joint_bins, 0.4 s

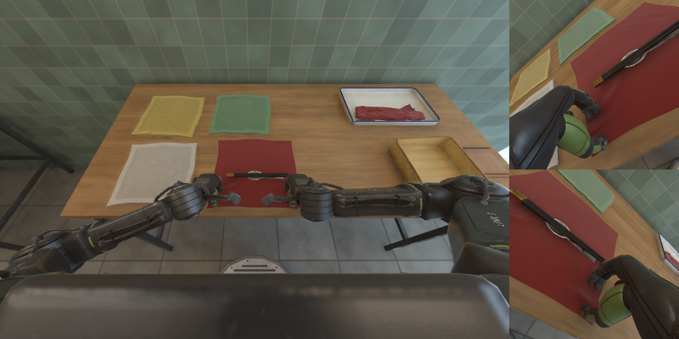R joints 53 44 -94 132 13 -88 93, 351 -120 15, 0 -1 -100, 100 -1 0, 35, tips 15 21 125, 24 72 126, 6 70 125, -10 41 66, -22 39 59. L joints 22 42 -60 132 7 -87 68, 353 126 15, -1 -4 -100, -100 1 1, 35, tips 15 -22 124, 24 -72 125, 7 -72 125, -10 -40 66, -21 -39 59. Torso joints 450. Base. Head 0 57. Camera 90 0 586, 54 0 -84, 0 -100 0

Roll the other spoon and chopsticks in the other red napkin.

129 128 129 127 129 129 127 48 128 132 128 128 123 128 128 123 128 128 128 128 128 128 128 129 127 128 127 129 128 127 60 128 125 128 128 133 129 128 132 128 128 128 128 128 128 128 128 128 128 128 128 128
